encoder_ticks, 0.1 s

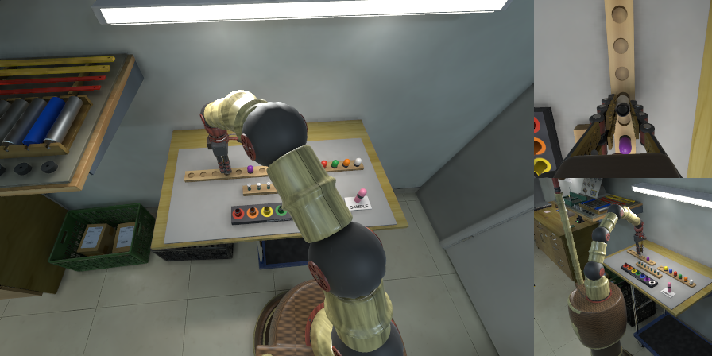R joints -33 36 22 69 0 52 -64, 621 388 75, 0 0 -100, 99 12 0, 23. Torso joints 286. Camera 52 201 859, 55 1 -84, 3 -100 0
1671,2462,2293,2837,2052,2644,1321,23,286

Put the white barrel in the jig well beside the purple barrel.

1688,2398,2297,2885,2052,2658,1305,0,286
